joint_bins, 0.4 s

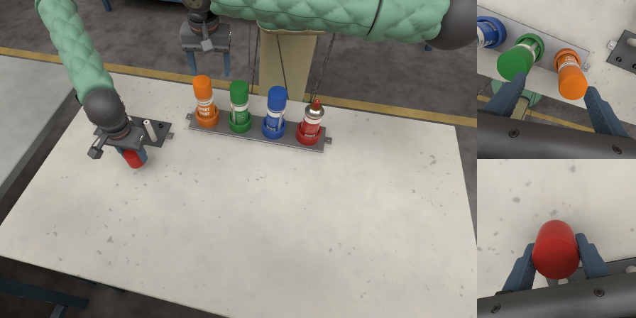R joints 100 66 -110 102 -89 78 -136, 752 -476 52, 0 0 -100, -15 -99 0, 49. L joints 99 5 -85 102 -81 93 -83, 591 -253 243, 0 0 -100, 0 -100 0, 75. Torso joints 649. Base. Camera 1180 -115 764, -52 -7 -85, -9 100 -3

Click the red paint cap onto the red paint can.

141 121 136 148 137 143 154 106 129 154 130 128 130 134 102 175 127 128 128 128
